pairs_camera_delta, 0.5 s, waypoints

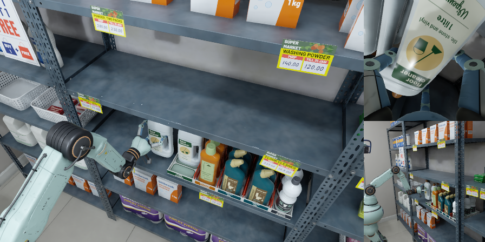R -131 48 1254, 50 -60 62, -86 -35 36, 101, tips 0 -63 146, 49 30 147, -46 31 146. Base. Camera 1071, 0 -72 -69

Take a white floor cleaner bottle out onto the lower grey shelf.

position x=-27 y=-66 z=+87 rotation rx=-0.1 ry=+0.3 rz=-0.4 grip=-15 thumb thumb_x=+0 thumb_y=+18 thumb_z=+0 index index_x=-5 index_y=-12 index_z=+0 middle middle_x=-2 middle_y=-9 middle_z=+0 | base forward=+0 left=+0 turn_left=+0.0
